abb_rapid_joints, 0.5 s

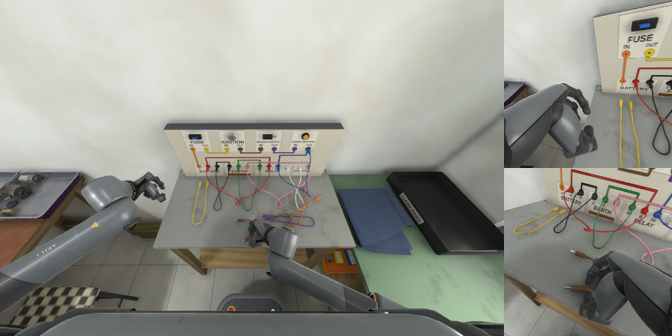R joints 0 35 -61 113 -4 -51 78, 366 1 -2, -15 39 -91, 99 5 -14, 5, tips 18 31 107, 25 60 108, 6 44 75, -13 40 66. L joints -20 70 -10 132 28 -57 91, 469 331 167, 13 -36 -92, -81 -57 11, 10, tips 17 -28 108, 26 -65 109, 6 -44 75, -13 -40 67. Torso joints 747. Base. Head 0 49. Camera 128 0 699, 66 0 -75, 0 -100 0
T_ROB_R: MoveAbsJ [-0.4,34.8,-61.1,113.2,-4.3,-51.2,78.1], vmax, fine, tool0;
T_ROB_R: g_MoveTo 4.6;
T_ROB_R: Set_thumb [17.6,31.0,107.0];
T_ROB_R: Set_index [25.2,60.1,107.6];
T_ROB_R: Set_middle [5.6,44.1,74.5];
T_ROB_R: Set_ring [-13.1,39.9,66.4];
T_ROB_L: MoveAbsJ [-19.6,69.8,-9.7,131.8,28.2,-56.5,90.6], vmax, fine, tool0;
T_ROB_L: g_MoveTo 10.1;
T_ROB_L: Set_thumb [17.0,-27.8,107.6];
T_ROB_L: Set_index [25.6,-65.0,108.9];
T_ROB_L: Set_middle [5.6,-43.9,74.8];
T_ROB_L: Set_ring [-13.1,-40.4,66.7];
Set_torso [746.6];
Set_base [0.0,0.0,0.0];
Set_head [0.1,48.7];

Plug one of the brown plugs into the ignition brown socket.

T_ROB_R: MoveAbsJ [-0.5,34.7,-61.2,112.8,-4.4,-51.1,78.0], vmax, fine, tool0;
T_ROB_R: g_MoveTo 0.0;
T_ROB_R: Set_thumb [18.6,36.0,105.2];
T_ROB_R: Set_index [25.1,55.7,106.6];
T_ROB_R: Set_middle [5.6,43.9,70.8];
T_ROB_R: Set_ring [-13.1,40.2,62.9];
T_ROB_L: g_MoveTo 10.2;
T_ROB_L: Set_thumb [16.8,-27.5,107.7];
T_ROB_L: Set_index [25.4,-65.1,108.8];
T_ROB_L: Set_middle [5.6,-44.0,74.1];
T_ROB_L: Set_ring [-13.2,-40.5,67.0];
Set_head [0.2,48.7];
